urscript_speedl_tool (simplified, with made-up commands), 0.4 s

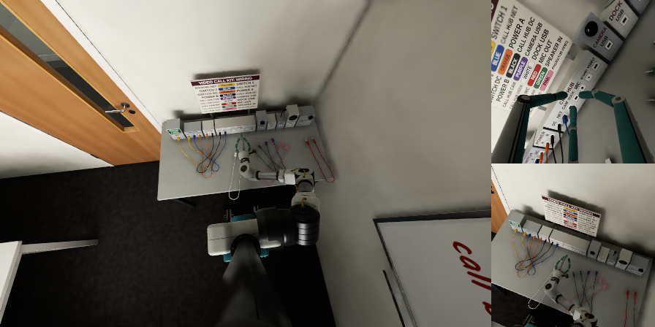R -33 1102 626, -12 25 96, 3 97 -24, 27, tips 0 -20 200, 17 10 199, -17 10 199. Base. Camera 1203, 0 93 36, 100 0 0

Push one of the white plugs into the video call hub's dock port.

speedl(in_tool([-0.015, 0.082, -0.149, -0.37, 0.22, 0.11]), a=5)
rq_move(214)
set_thumb([0.000, 0.000, 0.000])
set_index([0.000, 0.000, 0.000])
set_middle([0.000, 0.000, 0.000])
set_base([0.000, 0.000, 0.000])
